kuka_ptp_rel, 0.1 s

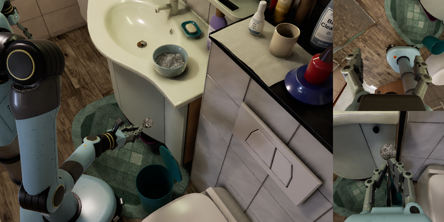R joints -38 2 97 -90 -31 -70, 255 -369 757, 74 -51 -44, -57 -82 -1, 5. L joints 26 0 89 0 -114 0, 501 241 914, 0 0 -100, 0 -100 0, 104. Torso joints 534. Camera -391 -639 1827, 58 13 -81, 23 -97 0

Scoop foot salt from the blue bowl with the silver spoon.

R: PTP_REL {A1 1.14, A2 0.18, A3 -4.51, A4 -5.32, A5 -0.48, A6 6.44}
R: GRIP(0.0)
